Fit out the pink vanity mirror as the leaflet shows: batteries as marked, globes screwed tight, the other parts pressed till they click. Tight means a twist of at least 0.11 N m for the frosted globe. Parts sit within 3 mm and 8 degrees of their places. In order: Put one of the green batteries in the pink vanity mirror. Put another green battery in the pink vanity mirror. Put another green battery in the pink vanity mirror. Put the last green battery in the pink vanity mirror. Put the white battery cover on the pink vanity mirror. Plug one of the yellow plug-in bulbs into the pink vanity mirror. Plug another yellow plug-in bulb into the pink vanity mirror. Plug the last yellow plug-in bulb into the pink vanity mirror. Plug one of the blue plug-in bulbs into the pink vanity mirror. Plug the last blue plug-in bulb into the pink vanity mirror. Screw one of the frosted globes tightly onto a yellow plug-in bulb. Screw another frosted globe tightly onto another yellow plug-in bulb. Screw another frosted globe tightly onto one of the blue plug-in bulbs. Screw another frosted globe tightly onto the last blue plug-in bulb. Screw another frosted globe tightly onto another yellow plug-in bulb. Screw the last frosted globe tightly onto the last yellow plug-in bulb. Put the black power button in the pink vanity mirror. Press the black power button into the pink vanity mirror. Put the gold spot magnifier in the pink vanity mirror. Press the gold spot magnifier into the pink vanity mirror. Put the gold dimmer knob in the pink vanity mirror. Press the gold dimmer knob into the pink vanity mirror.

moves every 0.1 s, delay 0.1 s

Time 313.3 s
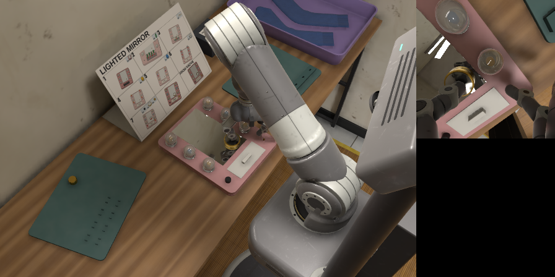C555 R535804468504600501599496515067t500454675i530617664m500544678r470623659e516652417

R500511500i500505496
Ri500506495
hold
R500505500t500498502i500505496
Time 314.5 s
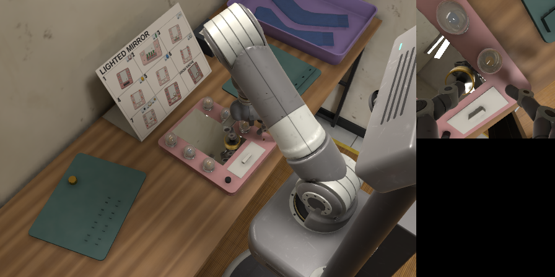C555 R535803468505600501599495515068t500453676i530624657m500544678r470623659e515651416

R500493500
R500484500
R499475499t500504500m500496500r500502498
R494470498t500512500m500488500
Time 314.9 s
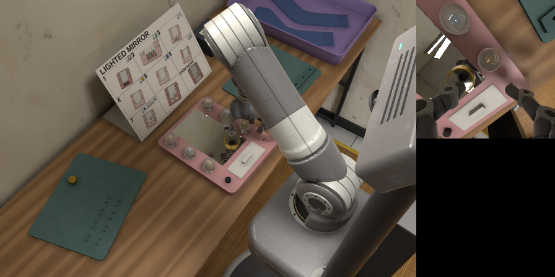C555 R535799468505600501599495515067t500453676i530624657m500544678r470623659e516649413

R486472496500501500500t500512500m500488500
R473484493t500512500m500489500
R462496490500501500500t500504500i500499501m500495499r500502498
R451501488500502500500t500503500i500501500m500497500
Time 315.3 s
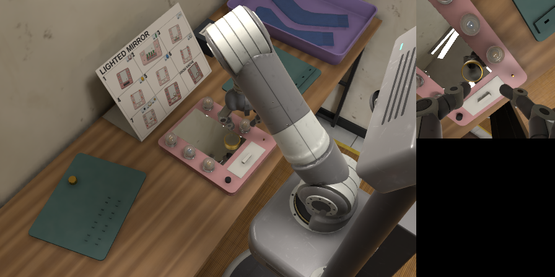C555 R528788466504600501599496514046t500464676i530624657m500533678r470622659e516643402

R444500486499502500500t500502499i500500501m500496499
R441500484499502501500t500505499i500495504m500492498r500499500
R440500484t500502500i500499500m500498500r500503497
R441500485500501501500i500502498m500502501r500505496
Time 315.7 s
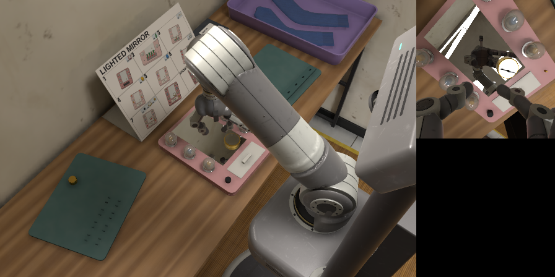C555 R505788460504600500599496510037t500468675i530623658m500528677r470620661e507647392

R440500484500502501500r500503497
R440501484500502501500r500505496
R441501485500502501500
R442500485500502501500
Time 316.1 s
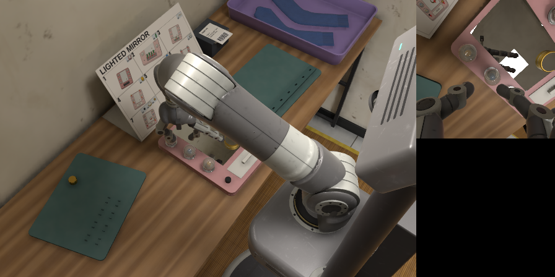C555 R478788453504600500600496508037t500468676i530625657m500529678r470622659e498653382

R441500484500502502500r500501499
R441500484
R441500485500502501500
R441500485500502501500
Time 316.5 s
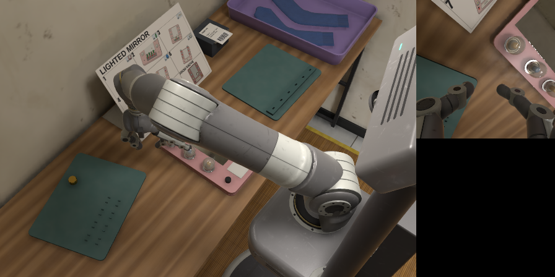C555 R452788446503600500600497505038t500468676i530625657m500529678r470624657e490662376

R442500485500502502500
R442500485500502502500
R441500485
R440501485500502502500
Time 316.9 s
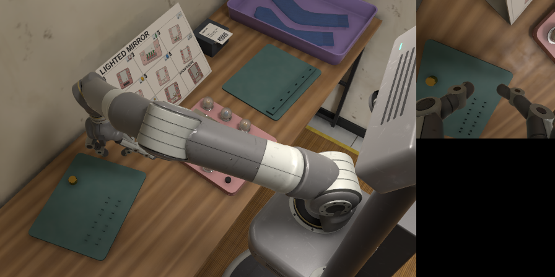C555 R426788439502600500600498501038t500468676i530625656m500529678r470624657e483674373

R442500486500502502500
R449500488
R458502490500501502500
R470511494
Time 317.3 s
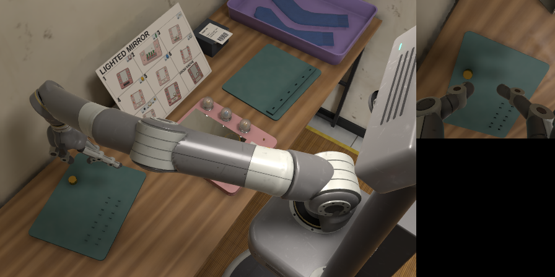C555 R401788432502600500600498499038t500468676i530625656m500529678r470624657e477690377

R482518498500501502500
R492514501
R497504501
hold
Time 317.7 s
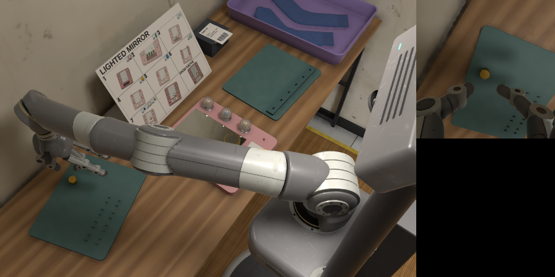C555 R392794430501600501600499497038t500468676i530625657m500529678r470624657e475702382

hold
R501508501
R501517500
R501529500499500500500
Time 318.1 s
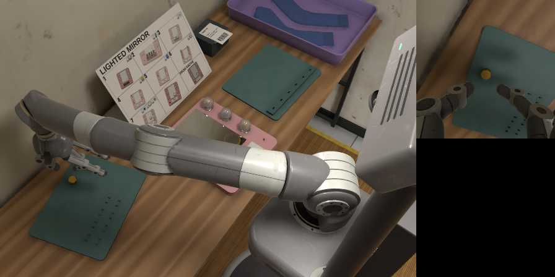C555 R391795430500600500600500497038t500468676i530625656m500529678r470624657e475702382

R501535500
R501530501500500501500
R500519501t500504500m500495500
R500511500t500512500m500488500
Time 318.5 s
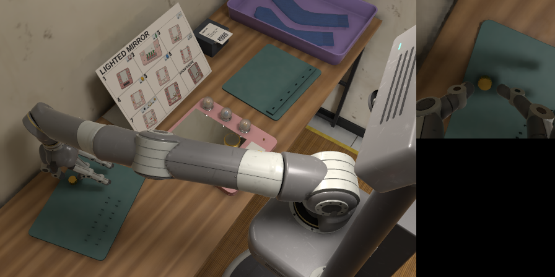C555 R392808430500600500600500497038t500468676i530625656m500529678r470624657e474709384

R500508500t500512500m500487500
Rt500512500m500488500
Rt500501499i500499501m500497498
Rt500503498i500495505m500492496r500494505
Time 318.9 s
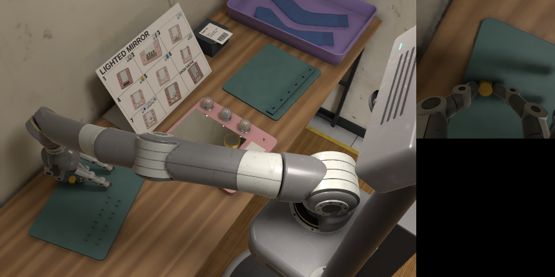C555 R392811430500600500600500497023t500476677i530625656m500522680r470624657e474711384

Ri500493506m500491495r500493506
Rt500507498i500493506m500489497r500493506
R500498500i500492506r500492506
R500494500i500492506r500492506
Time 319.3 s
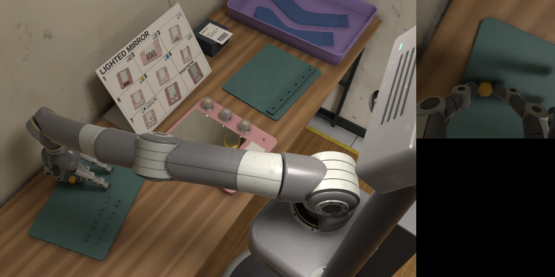C555 R392812430500600500600500497023t500475676i530619662m500522678r470618662e474711384

R500490500i500492506r500492506
R501485499i500492505r500492505
R507476501i500493504
R515468503e502468485
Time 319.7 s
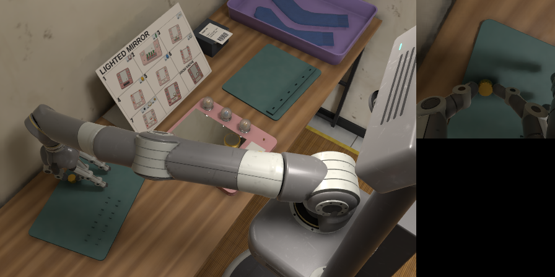C555 R392808430500600500600500497023t500476676i530610669m500522679r470609669e474708383

R527463507500501500500i500495503r500496502
R538465509i500495503r500495503
R549474512500502499500
R556483514
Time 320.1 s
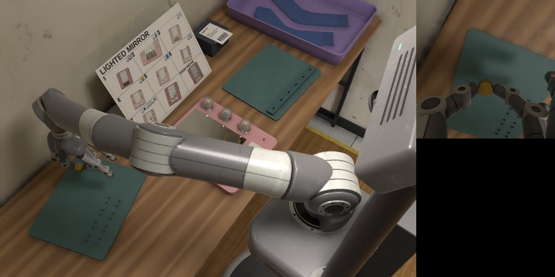C555 R403793432498600500600502497023t500476676i530603673m500522679r470603672e477689375

R559492514500502498500
R560497513499502498500
R560500514500502499500
R561500515500502499500
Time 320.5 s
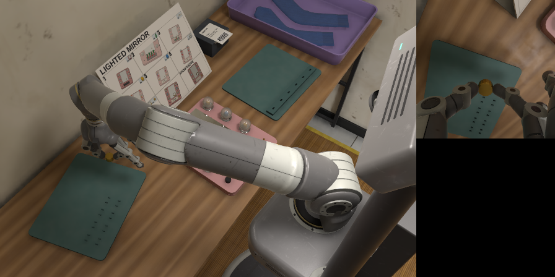C555 R428789438499600500600501494023t500476676i530601674m500522679r470601674e484671372

R561500515500502499500
R560500515500502499500
R560500514500502498500
R560499514500502498500
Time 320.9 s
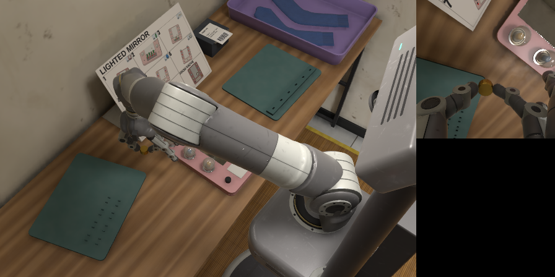C555 R455789445498600500600502491023t500476676i530601674m500522679r470601674e492660375

R560499514500502499500
R561500515500502500500
R560500515500502499500
R560500515500502499500
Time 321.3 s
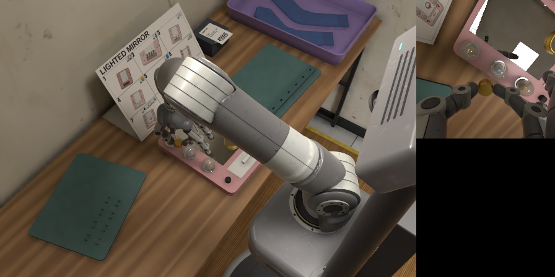C555 R482789451499600500599501488023t500476676i530601674m500522679r470601674e500651382

R560500514500502499500
R560500514499502499500
R560500514499502499500
R560500514500503499500
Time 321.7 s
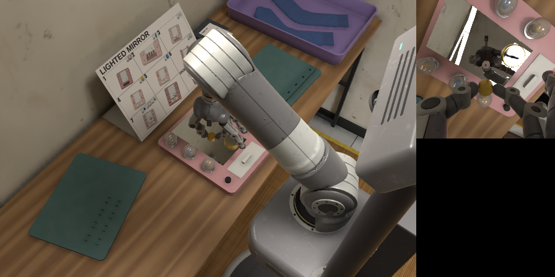C555 R508789458499600500599501485023t500476676i530601674m500522679r470601674e508646392

R560499514
R559500514500502500500
R553500513
R545501510500502499500
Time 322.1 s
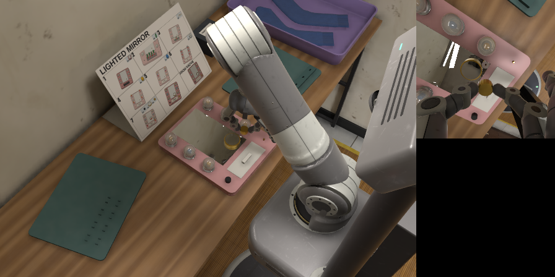C555 R535789464499600500598501482023t500476676i530601674m500522679r470601674e518643405

R531510507
R519519504
R510515503
hold
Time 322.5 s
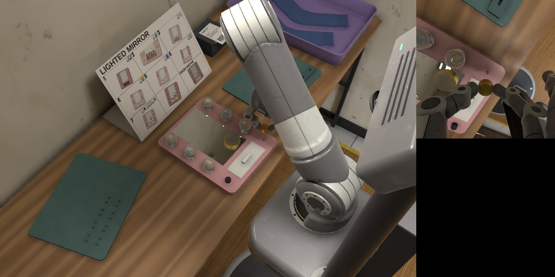C555 R550793468500600499598500480023t500476676i530601674m500522679r470601674e523645415

hold
hold
hold
hold
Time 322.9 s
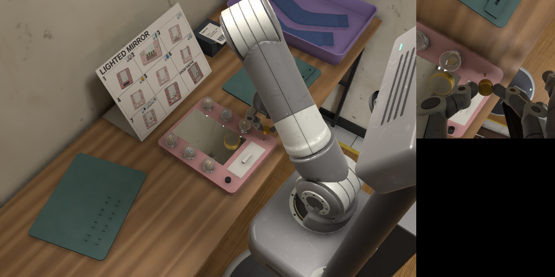C555 R551794468500600500598500480023t500476676i530601674m500522679r470601674e523646416

R500506500e496505503
R500513500
R499520500501500500500
R499524500
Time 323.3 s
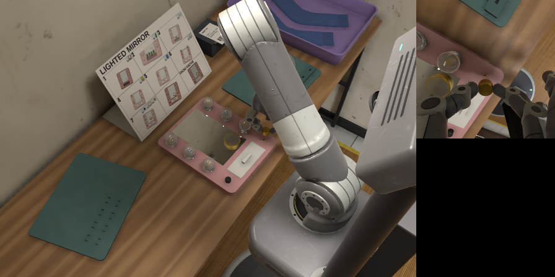C555 R551797468500600500598500480023t500476676i530601674m500522679r470601674e522648418

R500520500
R499512501
R499507500
R500505500
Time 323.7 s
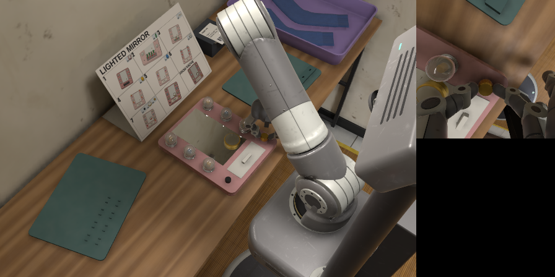C555 R550806468500600500598500480023t500476676i530601674m500522679r470601674e522652424

R500504500
R500503500
hold
Rt500504499m500492498
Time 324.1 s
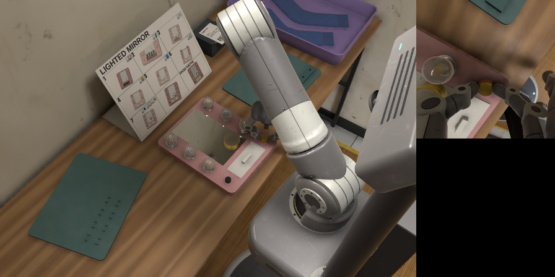C555 R550807468500600501598500480023t500476676i530601674m500522679r470601674e522653425

Rt500502499m500497499
R501501500t500499500m500501500
Rt500498500m500502500
R500501500t500497500m500503500
Rt500496500m500504500
Rt500493500i500512493m500507500r500512493
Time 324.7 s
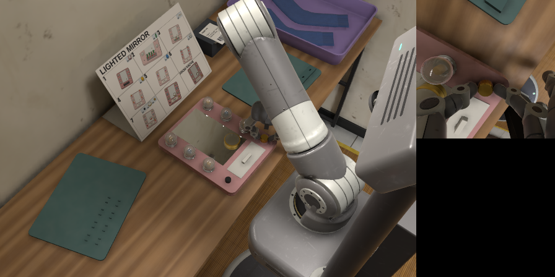C555 R550808468500600501598500480027t500474676i530601674m500524679r470601674e522654425

Rt500495499i500516490m500505499r500516490
Ri500518487r500515490
Rr500511491
Ri500509493r500509492
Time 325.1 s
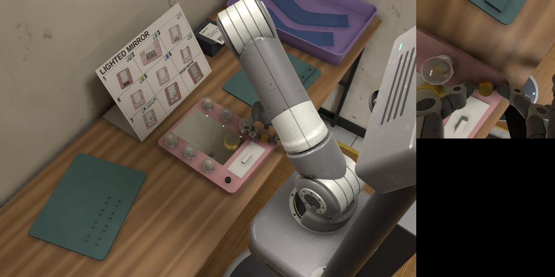C555 R550808468500600501598500480038t500468676i530617663m500530678r470616664e522654425

Ri500506495r500507494
Rr500505496
Rt500501500
hold
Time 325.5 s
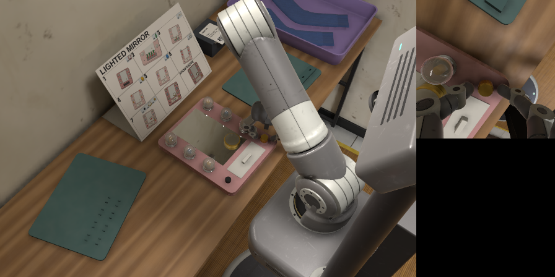C555 R550808468500600501598500480039t500468675i530624657m500530678r470625657e522654425

hold
R500495499
R500489499
R501486500500500499500
R503487500
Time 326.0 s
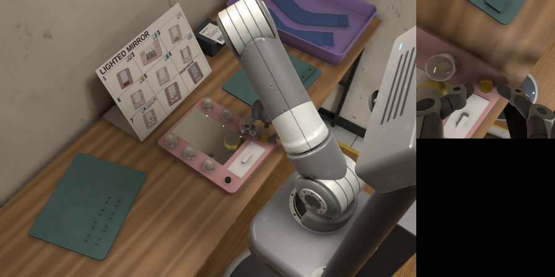C555 R550804468500600501598500480038t500469675i530624657m500530678r470625657e522652424

R509492498499500498500
R515497496499500497500
R516500496499500497500
R514502497499500497500
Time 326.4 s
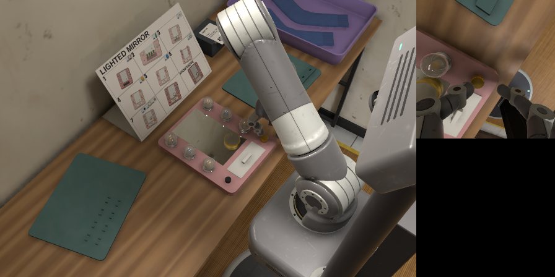C555 R555801467503600500598497480038t500469675i530624657m500530678r470625657e522650421

R509504498
R504505499
R501506499
R500506500
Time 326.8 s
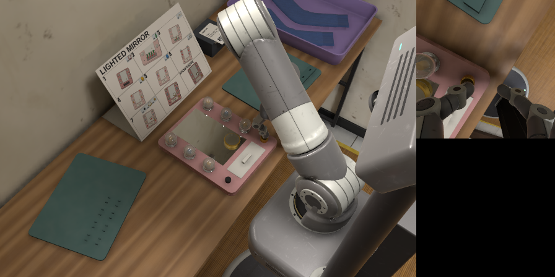C555 R558803466505600499598495480038t500469675i530624657m500530678r470625657e522651423

R500507500t500499501
R501509500
R501510500
R502511500t500497502
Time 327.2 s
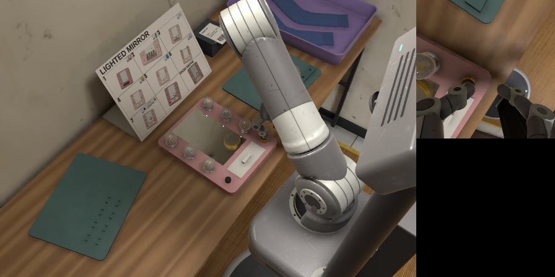C555 R558804466504600500598496480036t500470674i530624657m500530678r470625657e523652424

R502511500
R502510500499501497500t500496503
R502506500t500495503
R502502500t500495504
